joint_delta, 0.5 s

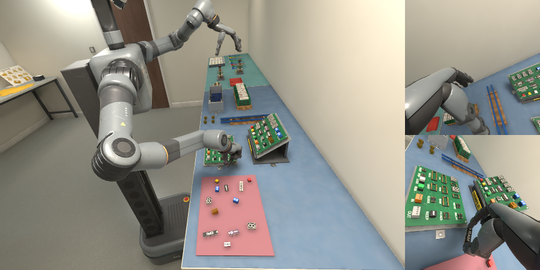R joints -10 73 -33 125 38 -32 17, 419 -264 917, 0 0 -100, 82 57 0, 20, tips 16 21 124, 26 69 125, 6 44 70, -13 41 62. L joints 74 60 -45 123 65 -98 71, 551 95 1323, 0 0 -100, -100 0 0, 96, tips 17 13 122, 29 -106 123, 6 -107 125, -18 -107 121. Torso joints 803. Base. Camera 221 -877 1509, 11 82 -56, 97 -22 -12

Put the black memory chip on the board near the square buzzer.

R713419316488615436282485t501505499i500496499m500500500r500500500 L500500500501500500501500 B500500500
